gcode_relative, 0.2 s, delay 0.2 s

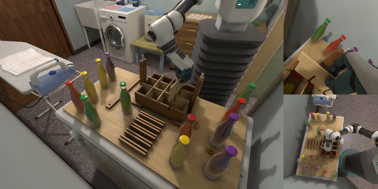R 417 -278 1042, 3 3 -100, 38 93 4, 0, tips 16 40 123, 23 54 125, 6 53 125, -10 43 56, -22 42 51. Base. Camera 922 -351 1425, -70 -15 -70, -18 98 -3

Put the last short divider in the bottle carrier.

G91 G1 X0.2 Y0.9 Z-10.1 A1.2 B0.9 C1.0 S0.2
